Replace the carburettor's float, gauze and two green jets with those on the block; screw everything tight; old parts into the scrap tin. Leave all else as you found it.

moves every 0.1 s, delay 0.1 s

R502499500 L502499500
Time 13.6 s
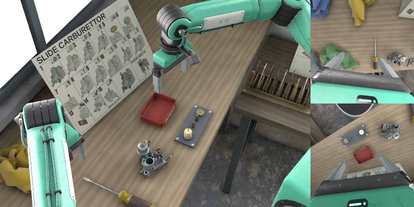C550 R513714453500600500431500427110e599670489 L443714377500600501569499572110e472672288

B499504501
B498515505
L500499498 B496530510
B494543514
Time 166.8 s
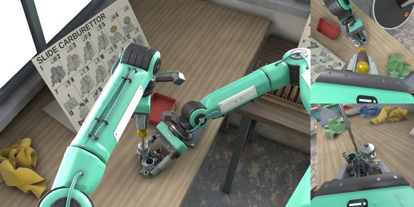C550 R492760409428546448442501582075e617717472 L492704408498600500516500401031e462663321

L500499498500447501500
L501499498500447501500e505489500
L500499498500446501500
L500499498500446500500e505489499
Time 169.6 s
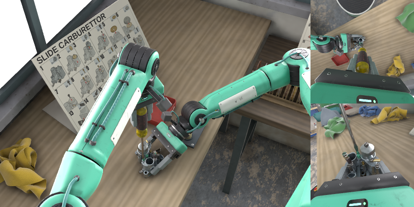C550 R492760409428546448442501582075e617717472 L492703408499600502408500460031e460670322

L501499499
L502499500
L503499501
L502500500501500500500
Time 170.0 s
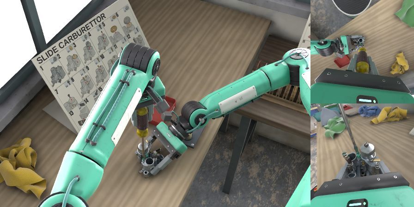C550 R492760409428546448442502582075e617717472 L493703409499600502408499461031e460670323

L501500499
L499501498
hold
L500500498
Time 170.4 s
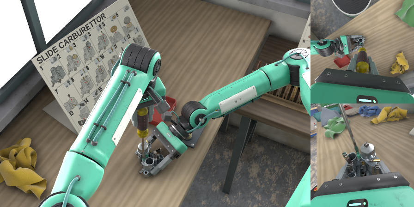C550 R492760409428546448442502582075e617717472 L492704408499600503408500461031e460671323

hold
hold
L500499498500478499500e501496500
L500499498500456500500
L500499498501447500500e503490499
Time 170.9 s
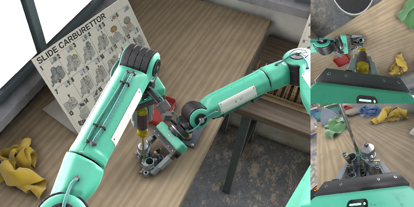C550 R492760409428546448442501582075e617717472 L492704408498600502419500442031e460669322

L500499498500447500500
L500499498500446500500e503491499
L500499498500446500500
L500499498500446500500e504490500
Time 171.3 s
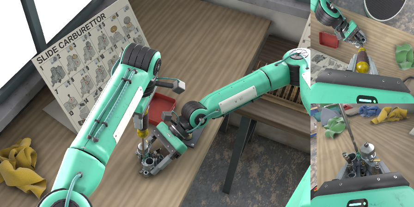C550 R492760409428546448442501582075e616717472 L492704408497600501486500401031e461664322

L500499498500446500500
L501499498500447500500e505490500
L501499498500447500500
L500499498500446500500e505489500
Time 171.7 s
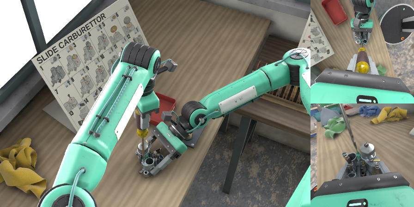C550 R492760409428546448442502582075e617717472 L492704408498600499561500421031e463659321

L500499498500446500500
L501499498500446500500
L501499498500446501500e505489499
L501499498500447500500
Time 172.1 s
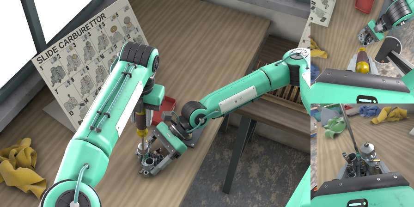C550 R492760409428546448442502582075e617717472 L492704408500600498600500490031e465654320

L500498498500451500500e506488498
L500496498500473500500
L500493498500499501500
L500493498500525501500
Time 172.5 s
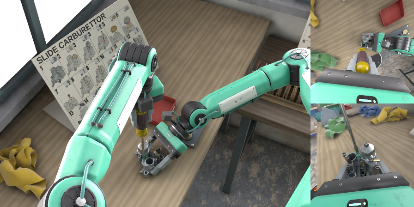C550 R492760409428546448442501582075e616717472 L493703408501600498591500542031e467651319

L500496499500543500500e496511504
L499499499500551500500e495513504
L500499499500552500500
L500499498500552500500e495513504
